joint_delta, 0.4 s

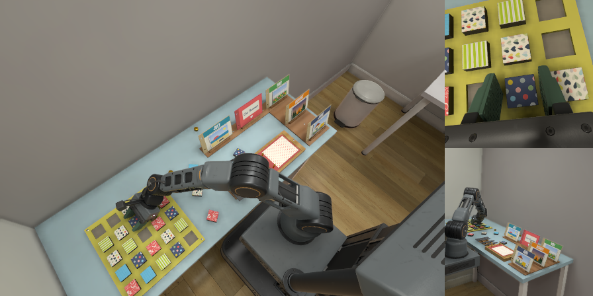R joints -37 44 88 -106 -37 -109, 479 457 33, 3 75 -66, 100 -3 1, 48. Torso joints 392. Base. Camera 143 387 920, 34 -37 -86, -68 -73 5

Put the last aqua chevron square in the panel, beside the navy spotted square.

R517436552500509519508
